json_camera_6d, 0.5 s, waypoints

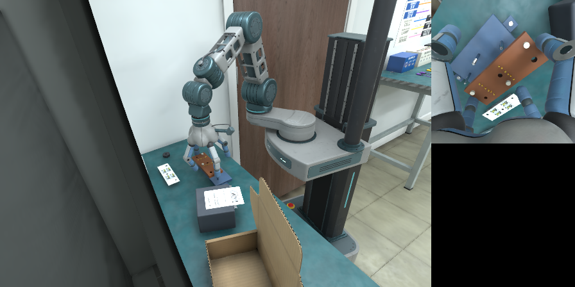R -32 67 874, 9 85 52, -86 33 -39, 116, tips 0 -89 158, 75 0 159, 0 45 157, -80 0 158. Base. Camera 1405, -9 -85 -52
{"arm": {"position": [-0.032, 0.067, 0.874], "rotation": [0.502, 0.416, -0.759, -0.860, 0.332, -0.387], "gripper": 0.116, "thumb": [0.000, -0.089, 0.158], "index": [0.075, 0.000, 0.159], "middle": [0.000, 0.045, 0.157], "ring": [-0.080, 0.000, 0.158]}, "base": [0.000, 0.000, 0.000]}

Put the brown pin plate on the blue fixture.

{"arm": {"position": [-0.013, 0.052, 0.915], "rotation": [0.489, 0.421, -0.764, -0.868, 0.325, -0.376], "gripper": 0.116, "thumb": [0.000, -0.089, 0.158], "index": [0.068, 0.000, 0.160], "middle": [0.000, 0.045, 0.157], "ring": [-0.074, 0.000, 0.159]}, "base": [0.000, 0.000, 0.000]}
